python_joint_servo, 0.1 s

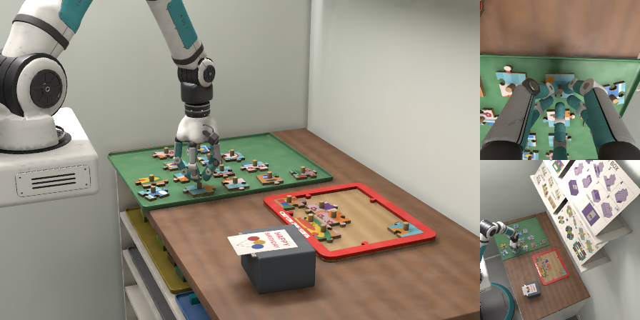R joints -33 36 114 0 30 -96, 458 261 812, 0 0 -100, -63 78 0, 23, tips 0 -20 147, 20 -6 146, 12 16 146, -12 16 146, -19 -6 146. Torso joints 662. Base. Camera -10 -1254 1423, 33 88 -34, 93 -36 0
arm.servo_j([-0.579, 0.620, 1.994, -0.002, 0.527, -1.673])
arm.gripper.move(0.023)
arm.move_thumb(0.000, -0.020, 0.147)
arm.move_index(0.020, -0.006, 0.146)
arm.move_middle(0.012, 0.016, 0.146)
arm.move_ring(-0.012, 0.016, 0.146)
arm.move_little(-0.019, -0.006, 0.146)
torso.move(0.662)
base.move(0.000, 0.000, 0.000)

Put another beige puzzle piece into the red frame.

arm.servo_j([-0.578, 0.627, 1.992, 0.000, 0.522, -1.676])
arm.gripper.move(0.022)
arm.move_thumb(0.000, -0.018, 0.147)
arm.move_index(0.019, -0.006, 0.146)
arm.move_middle(0.011, 0.015, 0.146)
arm.move_ring(-0.010, 0.015, 0.146)
arm.move_little(-0.017, -0.006, 0.146)
